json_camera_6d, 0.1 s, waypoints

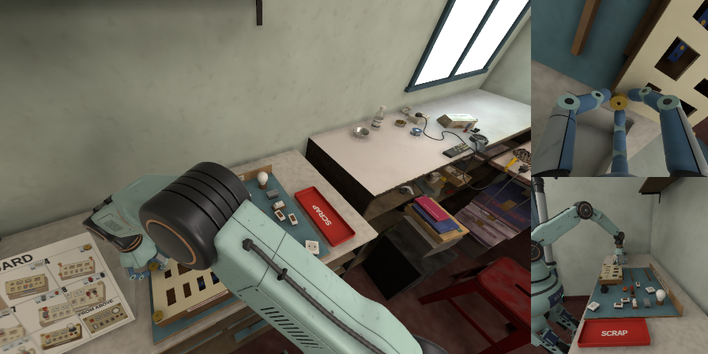R -351 279 648, 0 72 70, 44 63 -64, 30, tips 0 -23 146, 20 11 146, -20 12 146. Base. Camera 732, 0 -71 -70
{"arm": {"position": [-0.351, 0.279, 0.648], "rotation": [0.899, -0.306, 0.312, 0.437, 0.628, -0.644], "gripper": 0.030, "thumb": [0.000, -0.023, 0.146], "index": [0.020, 0.011, 0.146], "middle": [-0.020, 0.012, 0.146]}, "base": [0.000, 0.000, 0.000]}

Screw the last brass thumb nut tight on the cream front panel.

{"arm": {"position": [-0.351, 0.278, 0.648], "rotation": [0.900, -0.305, 0.310, 0.435, 0.629, -0.645], "gripper": 0.021, "thumb": [0.000, -0.019, 0.146], "index": [0.016, 0.009, 0.146], "middle": [-0.017, 0.010, 0.146]}, "base": [0.001, -0.001, 0.000]}
